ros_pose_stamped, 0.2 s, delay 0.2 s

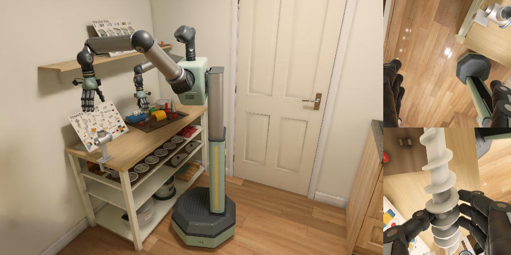R 496 -163 225, -14 25 -96, -81 53 25, 33, tips 0 -25 145, 23 23 146, 0 25 147, -23 22 146. L 496 459 489, 0 0 -100, 0 -100 0, 126, tips 0 76 145, 23 -74 147, 0 -74 147, -23 -74 147. Base. Camera -225 1555 886, 17 -89 -42, -98 -17 -5
right_pose: {position: {x: 0.4962, y: -0.1633, z: 0.2249}, orientation: {x: 0.464, y: -0.874, z: -0.145, w: 0.001}}
right_gripper: {position: 0.0327}
right_thumb: {thumb_x: 0.0000, thumb_y: -0.0254, thumb_z: 0.1447}
right_index: {index_x: 0.0230, index_y: 0.0231, index_z: 0.1465}
right_middle: {middle_x: 0.0000, middle_y: 0.0250, middle_z: 0.1468}
right_ring: {ring_x: -0.0230, ring_y: 0.0220, ring_z: 0.1461}
left_pose: {position: {x: 0.4962, y: 0.4587, z: 0.4888}, orientation: {x: 1.000, y: 0.000, z: -0.001, w: 0.000}}
left_gripper: {position: 0.1261}
left_thumb: {thumb_x: 0.0000, thumb_y: 0.0757, thumb_z: 0.1449}
left_index: {index_x: 0.0230, index_y: -0.0741, index_z: 0.1465}
left_middle: {middle_x: 0.0000, middle_y: -0.0741, middle_z: 0.1465}
left_ring: {ring_x: -0.0230, ring_y: -0.0741, ring_z: 0.1465}
base: {forward: 0.0000, left: 0.0000, turn_left: 0.000}

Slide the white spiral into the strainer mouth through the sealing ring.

right_pose: {position: {x: 0.4971, y: -0.1633, z: 0.2250}, orientation: {x: 0.464, y: -0.874, z: -0.145, w: 0.001}}
right_gripper: {position: 0.0177}
right_thumb: {thumb_x: 0.0000, thumb_y: -0.0004, thumb_z: 0.1343}
right_index: {index_x: 0.0230, index_y: 0.0066, index_z: 0.1410}
right_middle: {middle_x: 0.0000, middle_y: 0.0096, middle_z: 0.1420}
right_ring: {ring_x: -0.0230, ring_y: 0.0080, ring_z: 0.1416}
left_pose: {position: {x: 0.4972, y: 0.4588, z: 0.4886}, orientation: {x: 1.000, y: 0.000, z: -0.001, w: 0.000}}
base: {forward: 0.0148, left: 0.0334, turn_left: 0.141}
